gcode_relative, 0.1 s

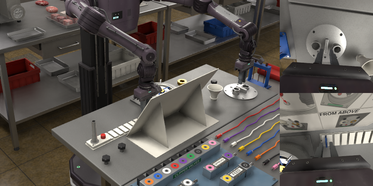R 461 -125 59, 1 0 -100, 1 -100 0, 21. L 588 450 70, 0 0 -100, 3 -100 0, 21. Base. Camera 1596 -1192 1013, -65 59 -49, 67 75 1

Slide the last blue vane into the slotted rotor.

T1 G91 G1 X0.5 Y0.0 Z-6.0
